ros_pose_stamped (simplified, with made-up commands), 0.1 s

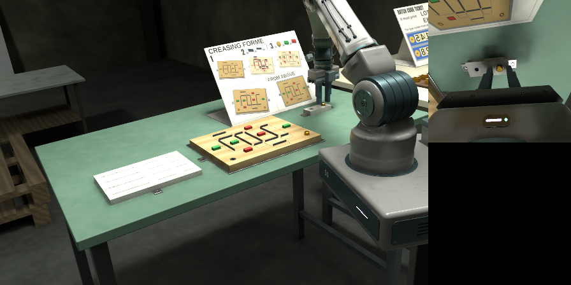R -17 -550 40, 0 -1 -100, -94 -35 0, 30. Base. Camera 554 857 517, -10 -92 -38, -98 15 -10
pose: {position: {x: -0.0173, y: -0.5500, z: 0.0397}, orientation: {x: 0.822, y: -0.569, z: 0.003, w: 0.003}}
gripper: {position: 0.0300}
base: {forward: 0.0000, left: 0.0000, turn_left: 0.000}

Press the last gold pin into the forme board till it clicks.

pose: {position: {x: -0.0173, y: -0.5502, z: 0.0337}, orientation: {x: 0.822, y: -0.569, z: 0.003, w: 0.003}}
